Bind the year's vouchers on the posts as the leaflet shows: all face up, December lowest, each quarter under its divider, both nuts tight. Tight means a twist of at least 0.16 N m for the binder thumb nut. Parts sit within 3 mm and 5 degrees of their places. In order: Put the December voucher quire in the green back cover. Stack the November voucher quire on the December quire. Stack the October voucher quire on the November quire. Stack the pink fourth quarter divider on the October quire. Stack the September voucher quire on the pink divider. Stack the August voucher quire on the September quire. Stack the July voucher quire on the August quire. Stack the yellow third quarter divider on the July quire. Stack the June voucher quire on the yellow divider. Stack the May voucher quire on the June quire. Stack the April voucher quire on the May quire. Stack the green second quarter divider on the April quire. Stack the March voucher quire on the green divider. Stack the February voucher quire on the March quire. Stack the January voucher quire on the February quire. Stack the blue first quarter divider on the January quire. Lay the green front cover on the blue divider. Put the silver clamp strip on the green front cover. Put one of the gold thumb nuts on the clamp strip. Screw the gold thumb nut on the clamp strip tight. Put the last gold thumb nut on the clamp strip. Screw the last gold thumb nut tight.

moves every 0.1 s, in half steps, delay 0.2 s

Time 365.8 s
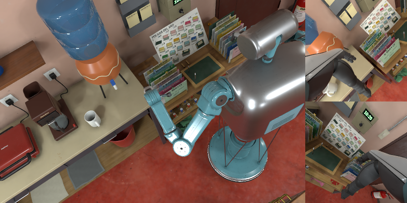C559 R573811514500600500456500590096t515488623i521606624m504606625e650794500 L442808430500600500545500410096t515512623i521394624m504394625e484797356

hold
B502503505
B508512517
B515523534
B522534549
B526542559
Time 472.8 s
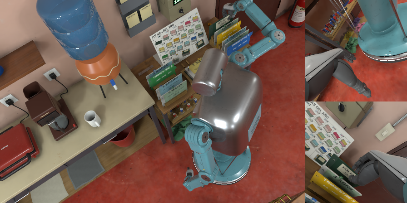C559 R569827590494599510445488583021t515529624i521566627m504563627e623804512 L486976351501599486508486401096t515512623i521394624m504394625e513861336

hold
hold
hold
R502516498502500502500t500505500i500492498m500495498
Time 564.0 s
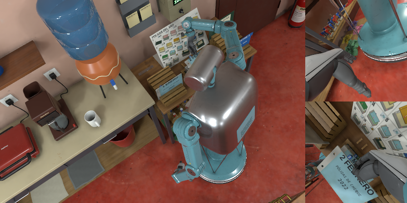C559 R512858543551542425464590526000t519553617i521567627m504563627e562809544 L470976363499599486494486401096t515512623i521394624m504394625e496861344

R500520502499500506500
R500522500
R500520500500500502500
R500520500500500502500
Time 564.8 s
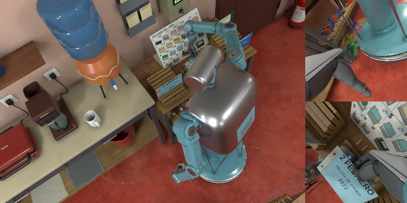C559 R512866543549544425460588525000t519553617i521567627m504563627e563812543 L470976363499599486494486401096t515512623i521394624m504394625e496861344

R500510500
R500506500
hold
hold
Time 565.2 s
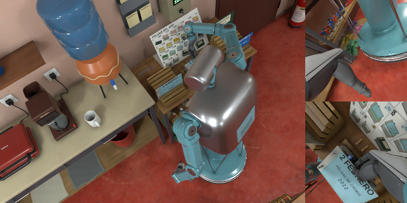C559 R512869543549544425460588525000t519553617i521567627m504563627e563813543 L470976363499599486494486401096t515512623i521394624m504394625e496861344

hold
Rt499491502i500499500m500499500
Rt500492501i500499500m500499500
Rt501492501i500501500m500499500
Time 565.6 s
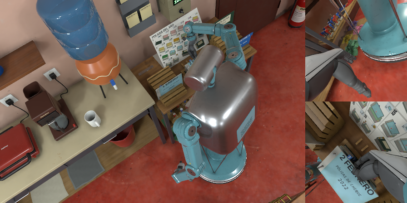C559 R512869543549544425460588525000t519553617i521567627m504563627e563813543 L470976363499599486494486401096t515512623i521394624m504394625e496861344

Rt500491501i500501500m500500499
Rt498490502i500500499m500500499
Rt498494502i500499500
Rm500499500
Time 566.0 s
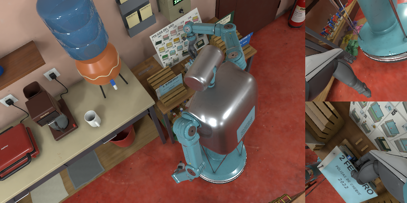C559 R512869543549544425460588525008t519542619i521567627m504563627e563813543 L470976363499599486494486401096t515512623i521394624m504394625e496861344

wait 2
R498500504502500502500
R495500509506500503500
R491500515509500505500
R488496517511500507500
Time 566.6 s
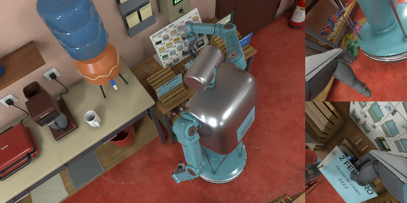C559 R512869544549545425459588526013t517537621i521567628m504563627e563813543 L470976363499599486494486401096t515512623i521394624m504394625e496861344

R487472515517500510500
R489444513523502514500
R484418501525506510500t499498501e529456507
R479408488524508504500t498495502
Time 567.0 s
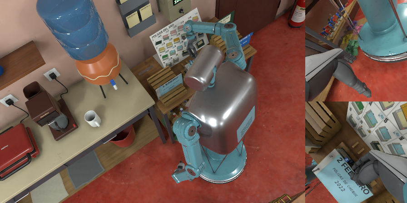C559 R510868547546553429455583533012t517537621i521567627m504563627e564812543 L470976363499599486494486401096t515512623i521394624m504394625e496861344

R467406473524512500500t498494503
R460414463526514498500t498494502
R449428450526512502500t499496502
R438444439527508508500
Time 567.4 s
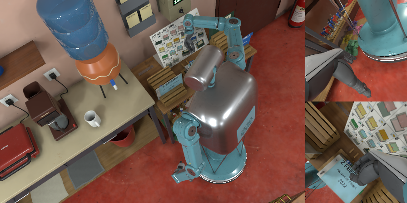C559 R505850545539568438454573551016t516533623i521566627m504563627e568803545 L470976363499599486494486401096t515512623i521394624m504394625e496861344

R433460432527504514500
R431470428528502516500
R431476426528502518500e437486496
R431480424528500520500e431484492
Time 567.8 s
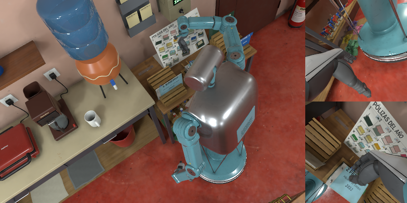C559 R492838534532581452455558568020t515529624i521566627m504563627e559799545 L470976363499599486494486401096t515512623i521394624m504394625e496861344

R429482424528500520500e424474487
R431484424526500520500e418464479
R433484424528500520500e419452475
R437488423528500520500e416444466
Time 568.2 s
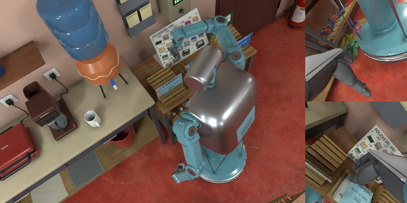C559 R477834519520593470449536578020t515529625i521566627m504563627e545796544 L470976363499599486494486401096t515512623i521394624m504394625e496861344

R445492425530500521500e418446457
R455498426530500521500e421456453
R475508430530500521500e429456448
R492514436528500520500e439450445
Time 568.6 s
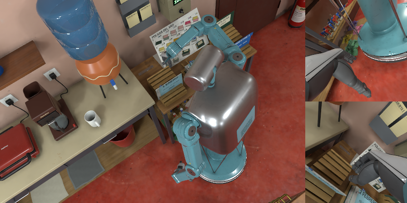C559 R463831503506599491445511583020t515529625i521566627m504563627e527785537 L470976363499599486494486401096t515512623i521394624m504394625e496861344

R501516450524500518500e451452448
R503514466517500512500e464466459
R503508484509500505500e482482478
hold
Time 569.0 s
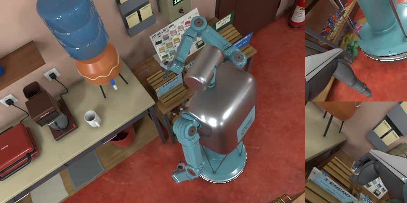C559 R459833491492599512446486583020t515529625i521566627m504563627e513775526 L470976363499599486494486401096t515512623i521394624m504394625e496861344

R502500500500500500500
hold
R500504498t500504500i500491498m500495498
R502518496504500502500t500506500
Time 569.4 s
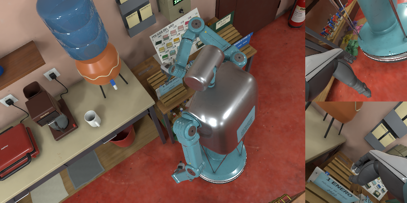C559 R459834489489598516446481582020t515529625i521566627m504563627e511773523 L470976363499599486494486401096t515512623i521394624m504394625e496861344

R504534496509500505500
R503542494509500507500t501504499i500495499m500498500
R503544494509500507500t500502500i500499500m500499500
R503542494509500505500i500501500
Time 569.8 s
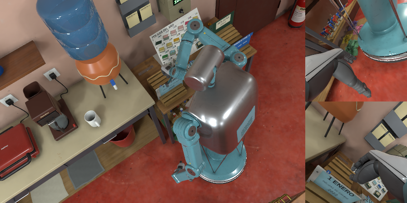C559 R460838488488597519446478581009t515534625i521558626m504558625e509775521 L470976363499599486494486401096t515512623i521394624m504394625e496861344

R501538494509500505500m500501500e478520482
R502534498e485516485
R500530500
R500526500
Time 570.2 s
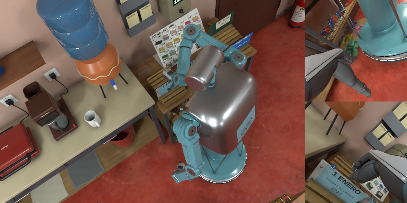C559 R460847487484595525448470580007t515536625i521557625m504557625e504780518 L470976363499599486494486401096t515512623i521394624m504394625e496861344

R500526500
R500522500
R500520500
R500516500
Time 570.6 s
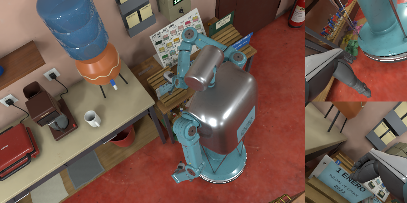C559 R460853487483595526448469580007t515536625i521558625m504558625e503784517 L470976363499599486494486401096t515512623i521394624m504394625e496861344

R500514500
R502514496
R503514494
R504510496
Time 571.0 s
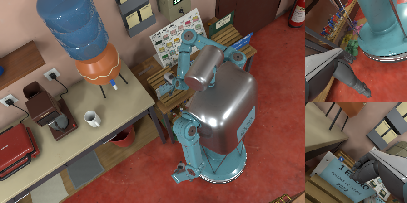C559 R460857487483595526448469580007t515536625i521558625m504558625e502787516 L470976363499599486494486401096t515512623i521394624m504394625e496861344

hold
hold
hold
Rt504519493
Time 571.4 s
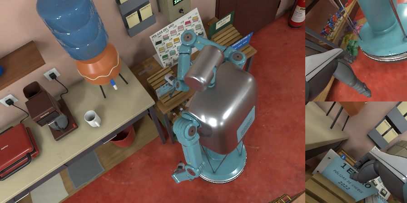C559 R461859487483595525448469580007t515536625i521558625m504558625e501789516 L470976363499599486494486401096t515512623i521394624m504394625e496861344

Rt504520492
Rt504519491
Rt503518490
Rt503518490
Rt503518490
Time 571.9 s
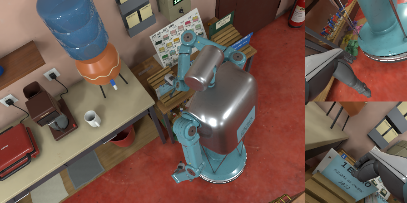C559 R461859486483595525448469580000t517547621i522562626m504562626e501789516 L470976363499599486494486401096t515512623i521394624m504394625e496861344

Rt502518489
hold
R498498502m501494498
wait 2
R502486496
R505472491e497480494
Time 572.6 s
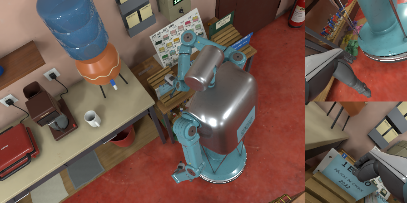C559 R461859486483595525447470579000t518551619i522564627m504564627e501789516 L470976363499599486494486401096t515512623i521394624m504394625e496861344

R505454491
R504440496
R497428508493500495500
R490424519487500489500
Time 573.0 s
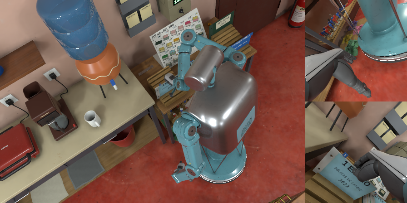C559 R461853485483595526448469579000t518552618i522565627m504565628e501785515 L470976363499599486494486401096t515512623i521394624m504394625e496861344

R483426534478500484500e556444541
R478432544472500480500e566436542
R474434549468500481500e568450538
R476438548468500481500e557474535
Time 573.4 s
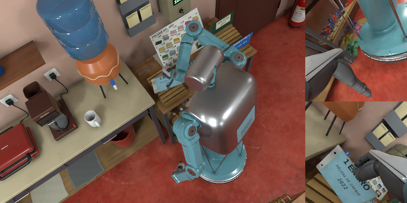C559 R460838488490598517446480582000t519554617i522566627m504564627e509775522 L470976363499599486494486401096t515512623i521394624m504394625e496861344

R484444550468500481500
R495454551468500481500
R511472553470500481500
R529490558470500479500
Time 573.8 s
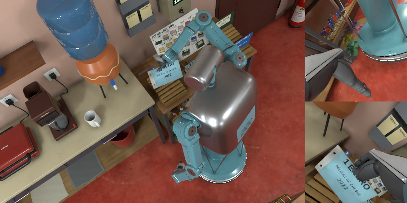C559 R456825498504600493445508583000t519554617i522567627m504564627e522768529 L470976363499599486494486401096t515512623i521394624m504394625e496861344

R550510562470500479500
R566526562470500479500
R572534564470500481500e570536536
R574536563470500481500e571532530
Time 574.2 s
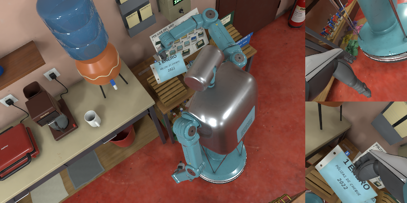C559 R462822509519594471448535578000t519554617i522567627m504564627e532772536 L470976363499599486494486401096t515512623i521394624m504394625e496861344

R576536563472500478500e562530522
R576536563472500478500
R574538561470500481500
R576540561470498481500
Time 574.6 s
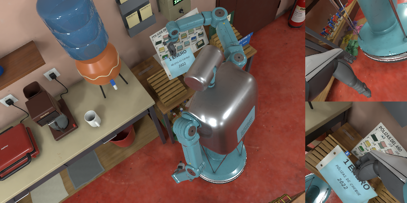C559 R479829522532582452455558568000t519554617i522567627m504564627e547779543 L470976363499599486494486401096t515512623i521394624m504394625e496861344

R576544557470496483500
R573550554468496485500
R573558548467494491500
R570564540467490495500
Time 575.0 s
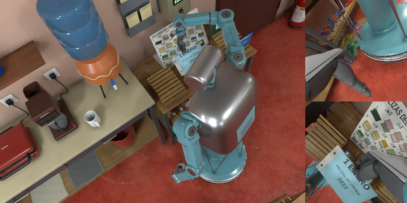C559 R495837534542564436463577552000t519554617i522567627m504564627e557787545 L470976363499599486494486401096t515512623i521394624m504394625e496861344

R557566529474490498500e514530501
R538564519480492500500e502524500
R519550510
R506534503
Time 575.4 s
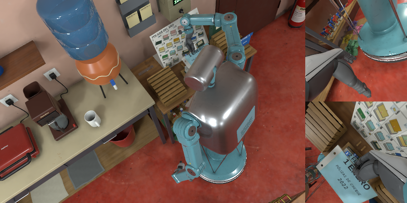C559 R510850542549546425465588531000t519554617i522567627m504564627e563795546 L470976363499599486494486401096t515512623i521394624m504394625e496861344

R500516500
hold
hold
hold
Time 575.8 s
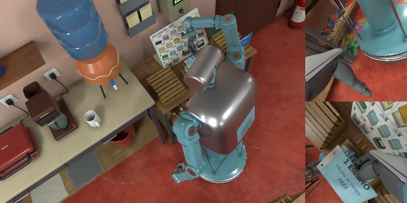C559 R513858543550542424464589526000t519554617i522567627m504564627e562798546 L470976363499599486494486401096t515512623i521394624m504394625e496861344

R500500500
hold
R500504500498498500500
R498510500498498502500
R498516500500496504500
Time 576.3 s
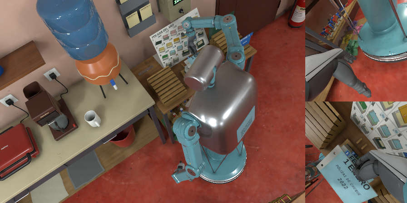C559 R513858543550543425464589527000t519554617i522567627m504564627e562798546 L470976363499599486494486401096t515512623i521394624m504394625e496861344

R500518500502496504500
R500520500502496502500
R500520500
R500520500
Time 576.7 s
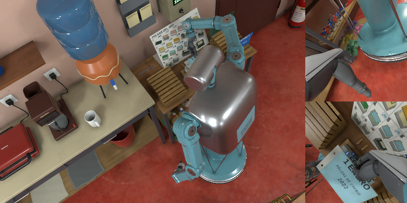C559 R512861543551544426461588526000t519554617i522567627m504564627e562799546 L470976363499599486494486401096t515512623i521394624m504394625e496861344

R500518500
R500518500
R500518500
R500516500
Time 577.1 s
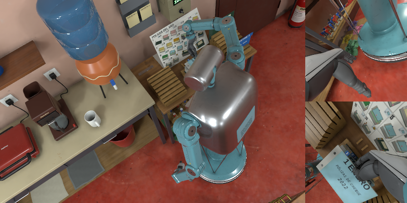C559 R512865543551544427461588526000t519554617i522567627m504564627e561801545 L470976363499599486494486401096t515512623i521394624m504394625e496861344

R500510500
R500506500
hold
hold
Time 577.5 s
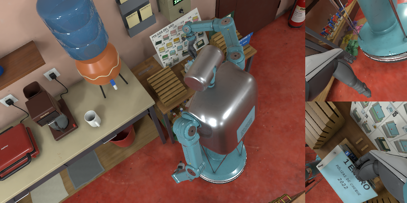C559 R512868543551544427461588526000t519554617i522567627m504564627e560802545 L470976363499599486494486401096t515512623i521394624m504394625e496861344

hold
Rt499491502i500499500m500499500
Rt500492501i500499500m500499500
Rt500492501i500501500m500499500
Rt500491501i500501500
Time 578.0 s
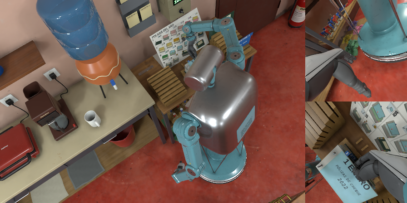C559 R512869543551545427461588526000t519553617i522567627m504564627e560803545 L470976363499599486494486401096t515512623i521394624m504394625e496861344

Rt498490502m500500499
Rt498494502m500500499
hold
hold
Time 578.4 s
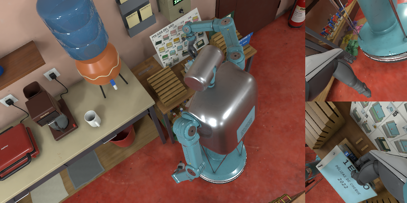C559 R512869543551545427461588526009t518541619i522568627m504563627e560803545 L470976363499599486494486401096t515512623i521394624m504394625e496861344

Rm500500501
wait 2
R500500498507500505500
R500500498515500511500
R500500500519500514500
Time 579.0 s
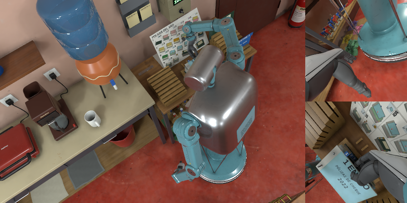C559 R512869543551545427461588527012t517538620i522568627m504564628e560803545 L470976363499599486494486401096t515512623i521394624m504394625e496861344

R497502506517500512500
R491502513515500511500
R489496515513500509500
R490472517517500510500
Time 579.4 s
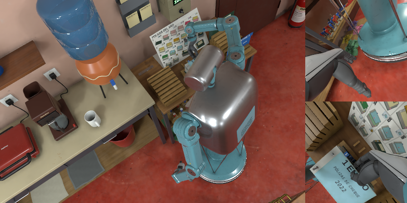C559 R512870544547558434453580537012t517538620i522568628m504564628e566801545 L470976363499599486494486401096t515512623i521394624m504394625e496861344

R491444515521502512500
R495418511521508506500t499497502e532462497
R503406506518514498500t499494503e522458498
R521406508520514498500t498493503
